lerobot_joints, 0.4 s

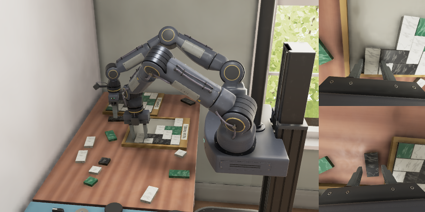R joints 7 63 13 60 -37 62 10, 625 -207 42, 0 0 -100, 14 -99 0, 52. L joints -15 62 14 85 -36 53 -39, 469 -15 32, -9 0 -100, -100 1 9, 47. Torso joints 528. Base. Camera 189 1340 864, 12 -89 -44, -99 -13 -2
{"right_j1.pos": 7.3, "right_j2.pos": 62.9, "right_j3.pos": 13.4, "right_j4.pos": 60.2, "right_j5.pos": -36.9, "right_j6.pos": 62.5, "right_j7.pos": 9.9, "right_grip.pos": 47, "left_j1.pos": -15.4, "left_j2.pos": 62.0, "left_j3.pos": 13.8, "left_j4.pos": 85.4, "left_j5.pos": -36.4, "left_j6.pos": 53.2, "left_j7.pos": -39.0, "left_grip.pos": 43, "t1.pos": 527.8, "forward.pos": 0.0, "left.pos": 0.0, "turn_left.pos": 0.0}

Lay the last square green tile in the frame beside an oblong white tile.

{"right_j1.pos": 7.3, "right_j2.pos": 62.9, "right_j3.pos": 13.4, "right_j4.pos": 60.2, "right_j5.pos": -36.9, "right_j6.pos": 62.5, "right_j7.pos": 9.9, "right_grip.pos": 47, "left_j1.pos": -15.7, "left_j2.pos": 61.3, "left_j3.pos": 13.8, "left_j4.pos": 86.5, "left_j5.pos": -36.4, "left_j6.pos": 52.8, "left_j7.pos": -38.4, "left_grip.pos": 42, "t1.pos": 527.8, "forward.pos": 0.0, "left.pos": 0.0, "turn_left.pos": 0.0}
